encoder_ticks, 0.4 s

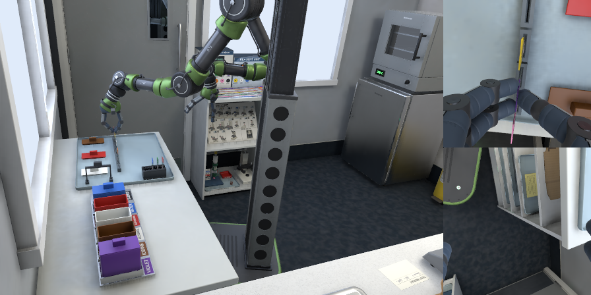R joints -12 -41 135 0 -112 -9, 225 -176 128, 35 18 -92, 87 30 39, 126, tips 0 -75 146, 12 74 147, -12 74 147. L joints -29 28 59 -30 -65 -123, 613 -27 82, -6 -2 -100, 94 34 -7, 0, tips 0 7 145, 12 -6 146, -12 -7 146. Torso joints 758. Base. Camera 136 1503 746, -2 -90 -43, -100 -1 7
1910,1587,3588,2051,774,1948,126,0,-75,146,12,74,147,-12,74,147,1717,2366,2720,1711,1313,644,0,0,7,145,12,-6,146,-12,-7,146,758,0,0,2048

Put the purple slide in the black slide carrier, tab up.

1910,1587,3588,2051,774,1948,126,0,-75,146,12,74,147,-12,74,147,1719,2350,2888,1738,1180,565,0,0,-7,137,12,5,141,-12,3,141,758,0,0,2048
